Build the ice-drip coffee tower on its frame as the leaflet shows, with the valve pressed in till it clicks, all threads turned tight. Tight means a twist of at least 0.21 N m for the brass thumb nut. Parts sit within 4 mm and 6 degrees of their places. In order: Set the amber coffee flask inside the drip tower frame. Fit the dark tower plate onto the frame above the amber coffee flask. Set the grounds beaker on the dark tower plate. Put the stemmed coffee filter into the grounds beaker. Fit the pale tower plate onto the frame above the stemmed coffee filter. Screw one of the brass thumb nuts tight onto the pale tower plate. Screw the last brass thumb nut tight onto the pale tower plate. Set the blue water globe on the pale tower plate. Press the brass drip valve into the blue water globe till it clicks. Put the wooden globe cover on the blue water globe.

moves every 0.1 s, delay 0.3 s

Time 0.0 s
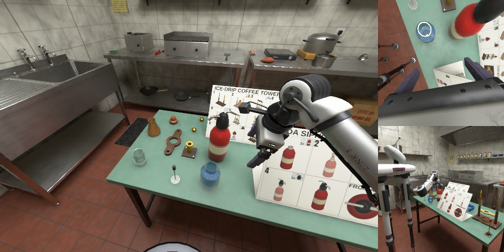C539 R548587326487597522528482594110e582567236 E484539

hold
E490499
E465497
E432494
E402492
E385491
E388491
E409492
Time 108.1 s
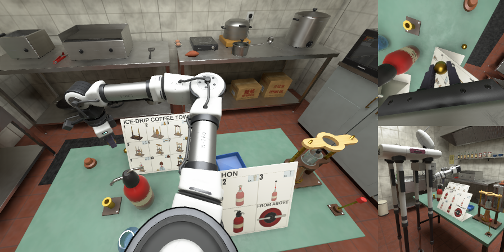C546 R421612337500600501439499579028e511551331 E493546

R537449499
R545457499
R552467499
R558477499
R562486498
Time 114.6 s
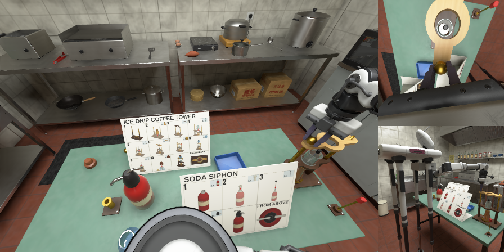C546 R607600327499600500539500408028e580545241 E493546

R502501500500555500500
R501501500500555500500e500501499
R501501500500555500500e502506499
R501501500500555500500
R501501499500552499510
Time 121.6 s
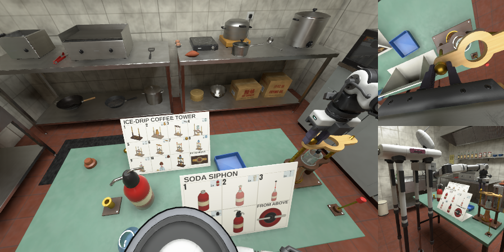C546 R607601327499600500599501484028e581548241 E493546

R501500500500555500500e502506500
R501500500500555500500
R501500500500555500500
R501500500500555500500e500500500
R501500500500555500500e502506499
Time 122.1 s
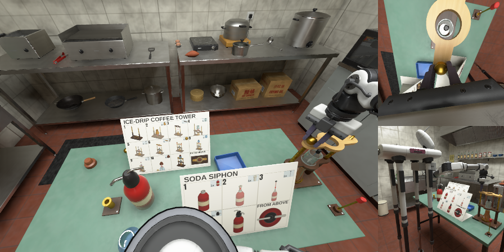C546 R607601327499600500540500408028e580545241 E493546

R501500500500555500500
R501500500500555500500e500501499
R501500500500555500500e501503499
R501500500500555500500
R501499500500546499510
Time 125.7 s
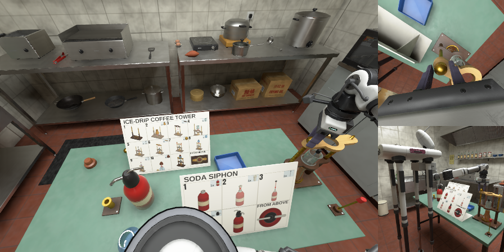C546 R607601327499600500552500586038e584559242 E493546

R500500500500444500500
R500500500499444500500
R500500500499444500500
R500500500500448500500
R500500500500467500500
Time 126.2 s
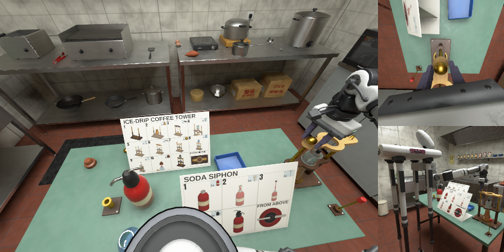C546 R607601327500600500454499589038e584561242 E493546

hold
R500500500500498500500
hold
hold
R500500500500500500462
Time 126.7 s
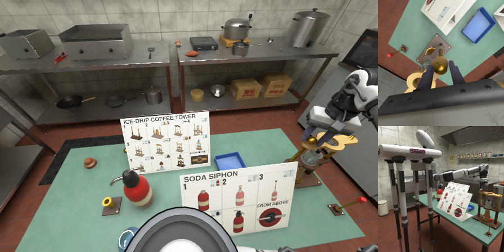C546 R607601327500600500412500547038e584562243 E493546

hold
hold
hold
hold
hold
R500500500500504500500
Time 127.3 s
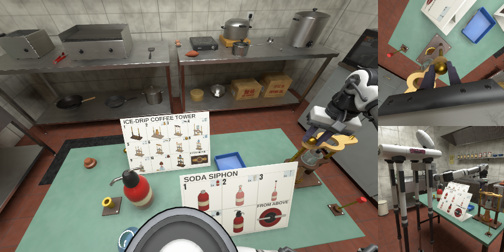C546 R607601327500600500412500547029e584562243 E493546

R500500500500522500500
R500500500500543500500e497483497
R500500500500553500500
R500500500500555500500e497485498
R500500500500555500500
R500500500500555500500
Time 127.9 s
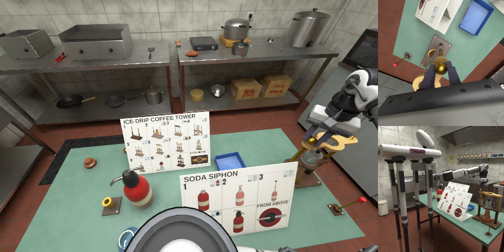C546 R608601327500600500424500565028e584560242 E493546

R500500500500555500500
R500500500500555500500
R500500500500555500500
R500500501500555500500
R500500501500555500500
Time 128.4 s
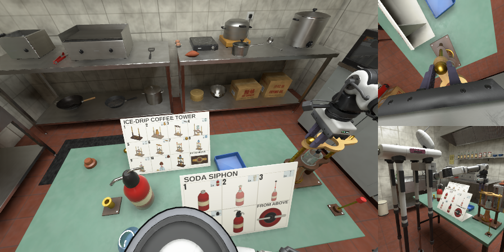C546 R608601327499600500523500597028e583554241 E493546

R500500501500555500500e498495499
R500500501500555500500
R500500501500555499500
R500500501500555499500
R501500501501555500500
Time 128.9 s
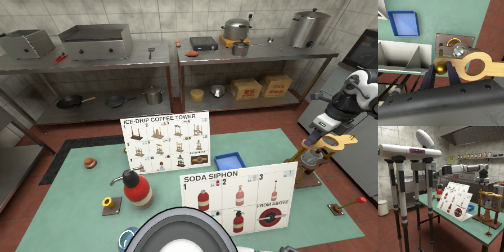C546 R607601327499600500594501533028e582550241 E493546

R501500501501555500500
R501500501500555499500e498494500
R501500501500555500500
R501500501500555500500e501504499
R501500501500555499500
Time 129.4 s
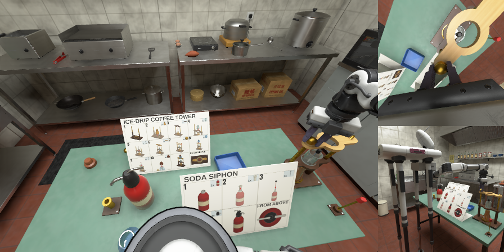C546 R607601327499600500579501439028e580545241 E493546

R501500500500555499500e499498500
R501500500500555499500e501504499
R501500500500555500500
R501500500501555500500e499496500
R501500500501555500500e501502499
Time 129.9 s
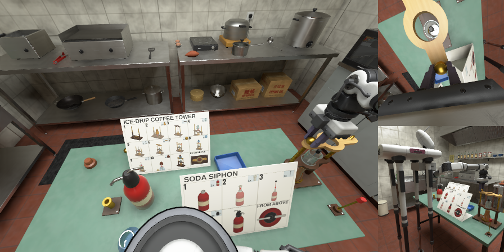C546 R607601327499600500491500400028e580544242 E493546

R501500500500555500500e502505500
R501500500500553500510
R501500500500539500500
R501499500500522500500
R501499499500510500500
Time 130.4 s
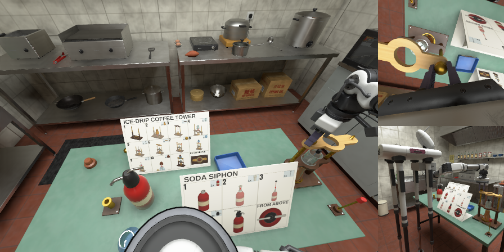C546 R607601327499600500412499453028e580546241 E493546

hold
hold
hold
hold
hold
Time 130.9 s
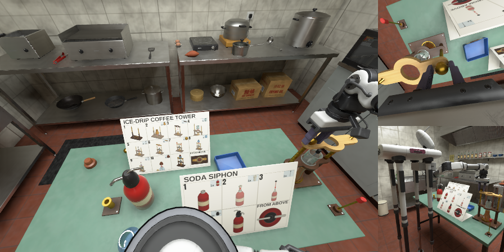C546 R608601327499600500400499492038e579544241 E493546

R500500501500477500500
R500501501500454500500
R500501500500444499500
R499500500500444500500
R500500500500444500500
R500500500500444500500
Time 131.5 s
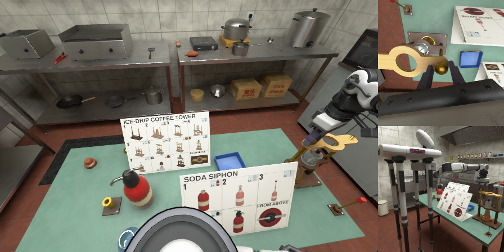C546 R608601327499600500413500451038e580545241 E493546

R500501500500444499500
R500500500500444499500
R500500500499444500500
R500500500499444500500
R499500500500444500500
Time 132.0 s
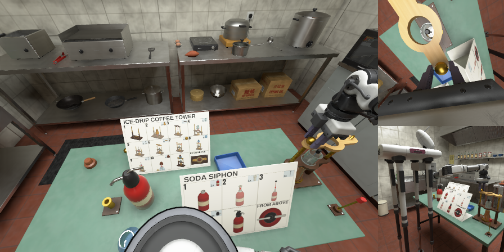C546 R607601327500600501496501400038e582551241 E493546

R500500500500444500500e503512500
R500500500500444500500
R500501500500444500500
R500501500500444500500
R500500500500444500500
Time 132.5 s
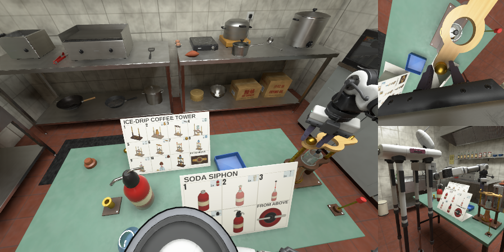C546 R607601327500600500583500444038e583556241 E493546

R500500500500444500500
R500500500500444500500
R499500501500444500500
R499500501500444500500e499495500
R500500500499444500500
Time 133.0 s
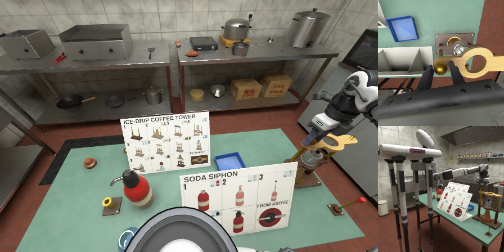C546 R608601327500600500591500541038e584559242 E493546

R501499499500444500500
R500500500500444500500
R500500500500444500500
R500500500500444500500
R500501500500444500500
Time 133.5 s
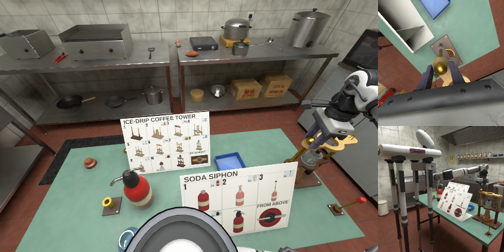C546 R608601327499600500513500599038e584560242 E493546

R500500500500444500500
R500500500500448500500
R500500500500467500500
R500500500500487499500
R500500500
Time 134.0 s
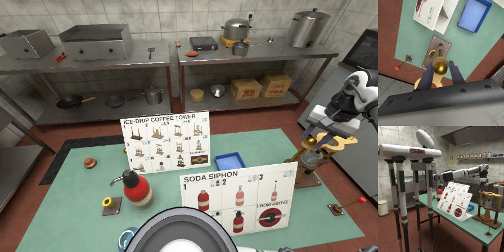C546 R607601327499600500423499563038e584562242 E493546

hold
R500500500500500500462
hold
hold
hold
hold
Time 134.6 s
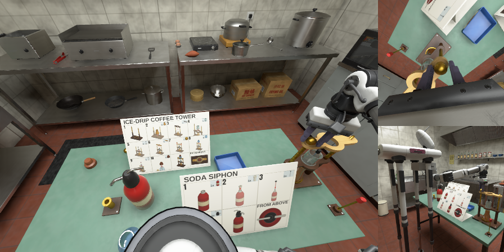C546 R607601327500600501411500546038e584563242 E493546

hold
R500500500500504500500
R500500500500522501500
R500500500500543501500e497483498
R500500500500553500500
R500500500500555500500
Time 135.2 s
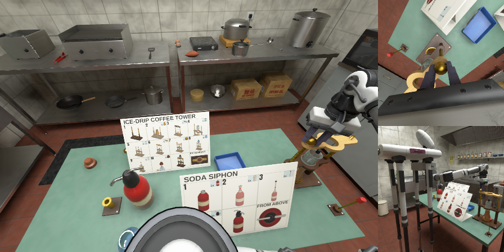C546 R607601327500600500412500548028e584563242 E493546

R500500500500555500500e498490500
R500500500500555500500
R500500500500555500500
R500500500500555500500
R500500500501555500500
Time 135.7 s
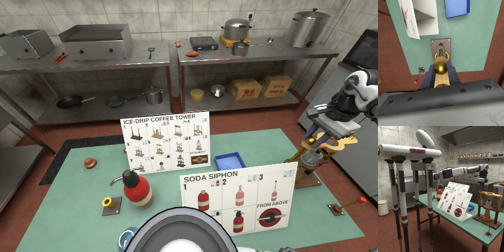C546 R607601327500600500482500598028e583556242 E493546

R500500501501555500500
R500500501501555500500e499496500
R500500501500555500500
R500500501500555500500
R500500501501555500500
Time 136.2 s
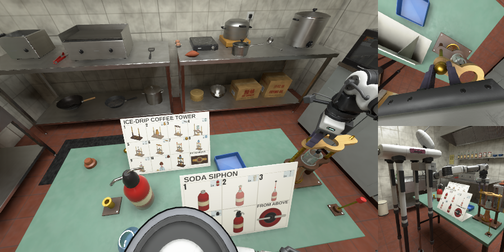C546 R607601327499600500573500568028e582552241 E493546

R500500501501555500500
R501500501500555500500
R501500501500555500500
R501500501500555499500e497493500
R501500501500556499500
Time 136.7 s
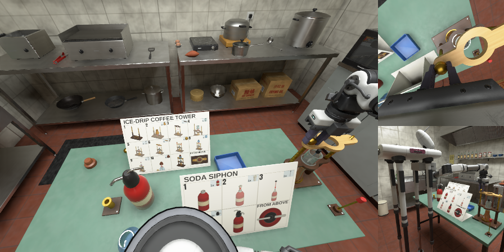C546 R607601327499600500597501475028e581548241 E493546

R501500501500556500500e501502500
R501500500500555500500e502505499
R501500500500555500500
R501500500500555500500e500501500
R501500500500555500500e501504498
